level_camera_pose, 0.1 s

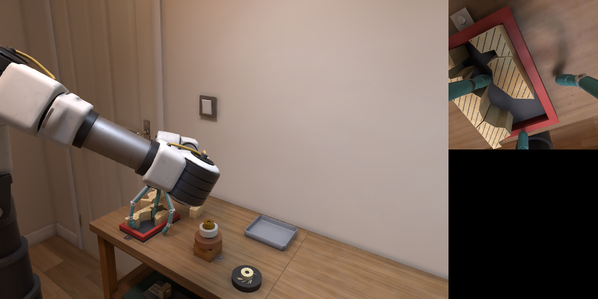R -233 566 862, -19 98 -9, 5 -9 -99, 104, tips 0 -58 200, 51 29 200, -51 29 200. Base. Camera 1394, 1 31 95, 100 -4 0
R442642466481598491505491401104t500500500i500500500m500500500 B500500500

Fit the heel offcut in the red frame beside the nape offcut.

R445642466481598491505491401104m500499500
